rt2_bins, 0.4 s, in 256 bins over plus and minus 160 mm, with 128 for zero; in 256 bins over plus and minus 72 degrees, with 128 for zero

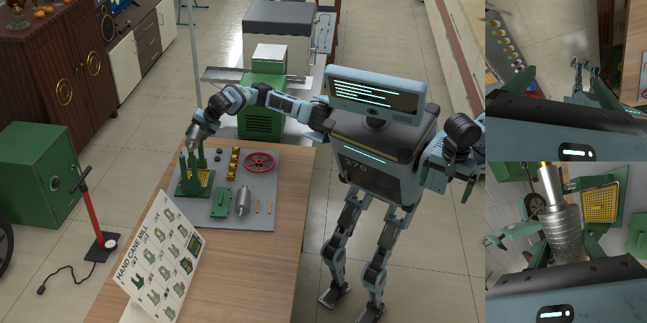R 403 -659 286, 32 -49 -81, -46 67 -59, 59. L 349 333 493, 0 0 -100, 0 -100 0, 110. Base. Camera 1457 558 1390, -58 -53 -62, -65 76 -3

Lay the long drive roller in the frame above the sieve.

0 135 112 108 125 127 129 151 128 128 128 128 128 128 0 128 128 128
